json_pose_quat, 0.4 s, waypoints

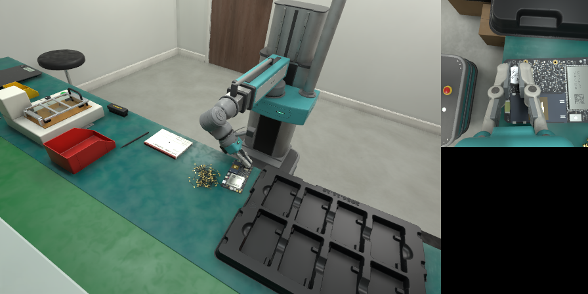R 568 129 772, -12 71 -69, 99 16 0, 7. Camera 1171 315 1348, -69 -34 -64, -50 86 8
{"arm": {"position": [0.568, 0.129, 0.772], "rotation": [0.299, -0.597, -0.700, -0.253], "gripper": 0.007}}

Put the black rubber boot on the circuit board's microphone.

{"arm": {"position": [0.568, 0.129, 0.787], "rotation": [0.298, -0.599, -0.698, -0.257], "gripper": 0.009}}
